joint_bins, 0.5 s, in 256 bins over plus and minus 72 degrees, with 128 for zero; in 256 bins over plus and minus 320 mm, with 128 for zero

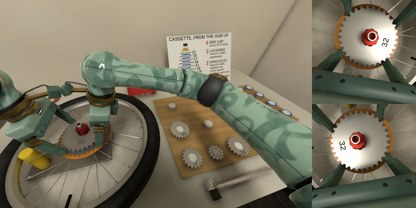R joints 97 4 -75 91 118 -104 26, 473 104 118, -1 31 -95, 100 2 0, 103. L joints 128 58 -112 117 133 -81 -11, 471 207 119, 1 -29 -96, -100 -2 0, 103. Torso joints 210. Base. Head -14 43. Camera 206 -20 441, 71 -18 -68, -25 -97 0

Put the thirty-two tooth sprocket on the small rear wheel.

128 131 128 131 129 128 128 241 129 131 128 127 131 125 125 255 128 128 128 128 128 128
